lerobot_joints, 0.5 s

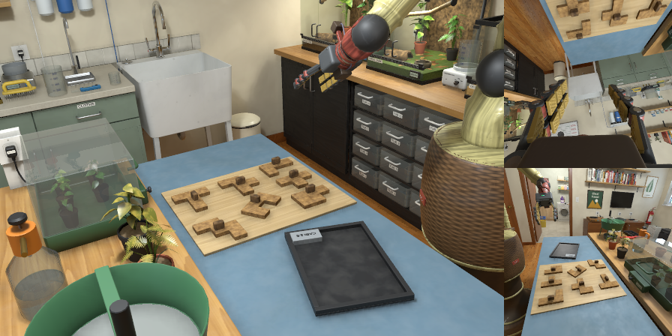R joints -24 -16 42 106 -67 60 -48, 532 -14 1150, 46 -66 -59, 87 48 13, 74. Torso joints 231. Base. Camera 560 1257 1524, 11 -89 -44, -99 -9 -6
{"j1.pos": -24.4, "j2.pos": -16.3, "j3.pos": 42.1, "j4.pos": 106.0, "j5.pos": -66.6, "j6.pos": 59.8, "j7.pos": -48.2, "grip.pos": 56, "t1.pos": 231.1, "forward.pos": 0.0, "left.pos": 0.0, "turn_left.pos": 0.0}

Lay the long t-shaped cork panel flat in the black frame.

{"j1.pos": -22.0, "j2.pos": -6.3, "j3.pos": 42.2, "j4.pos": 89.6, "j5.pos": -62.0, "j6.pos": 61.3, "j7.pos": -24.7, "grip.pos": 30, "t1.pos": 231.0, "forward.pos": 0.0, "left.pos": 0.1, "turn_left.pos": 0.0}
